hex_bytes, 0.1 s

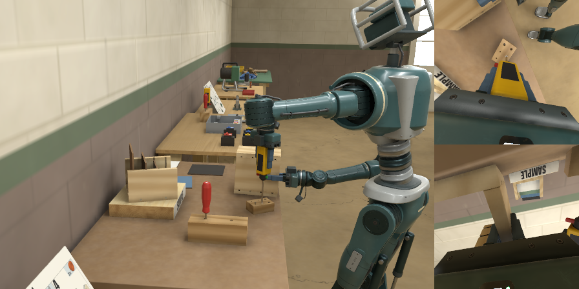R 216 592 1752, -99 -2 12, -12 0 -99, 18. L 181 489 1591, 0 100 -1, 69 0 -73, 42. Base. Camera 680, 0 25 97, 100 -1 0

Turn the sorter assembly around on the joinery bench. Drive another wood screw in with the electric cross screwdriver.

800800800800800800FFF7FA801773800800800B58800800800
